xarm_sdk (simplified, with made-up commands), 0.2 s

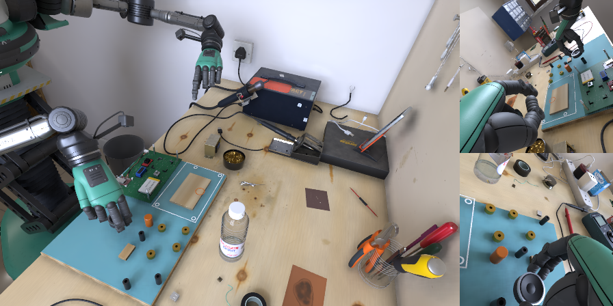R 587 -154 60, 0 -1 -100, 89 -46 1, 34, tips 15 22 124, 24 71 126, 7 71 125, -10 41 58, -21 40 52. L 577 247 169, 14 -33 -93, -34 87 -36, 0, tips 32 -78 95, 29 -110 121, 6 -41 64, -10 -37 59, -22 -37 54. Base. Camera 926 -399 558, -27 72 -64, 91 41 7
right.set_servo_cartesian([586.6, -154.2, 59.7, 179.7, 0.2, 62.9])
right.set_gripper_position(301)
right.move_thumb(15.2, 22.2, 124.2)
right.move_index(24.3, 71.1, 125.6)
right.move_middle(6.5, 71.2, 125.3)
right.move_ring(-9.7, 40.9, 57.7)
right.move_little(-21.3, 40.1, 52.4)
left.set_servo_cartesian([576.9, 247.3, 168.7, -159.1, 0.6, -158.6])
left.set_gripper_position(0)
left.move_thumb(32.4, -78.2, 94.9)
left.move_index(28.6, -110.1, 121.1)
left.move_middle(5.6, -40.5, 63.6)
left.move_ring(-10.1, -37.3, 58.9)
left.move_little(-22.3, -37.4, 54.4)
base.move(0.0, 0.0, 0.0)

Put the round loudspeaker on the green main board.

right.set_servo_cartesian([580.2, -109.8, 82.3, 179.6, 0.6, 63.5])
right.set_gripper_position(168)
right.move_thumb(16.1, 35.7, 121.3)
right.move_index(23.3, 64.0, 124.3)
right.move_middle(6.3, 63.9, 123.3)
right.move_ring(-9.7, 41.5, 56.4)
right.move_little(-21.2, 40.8, 51.0)
left.set_servo_cartesian([576.9, 247.6, 168.9, -159.1, 0.6, -158.6])
left.move_thumb(32.8, -78.4, 94.4)
left.move_index(28.5, -110.0, 121.2)
left.move_middle(5.5, -40.6, 63.5)
left.move_ring(-10.1, -37.4, 58.8)
left.move_little(-22.0, -37.5, 55.1)
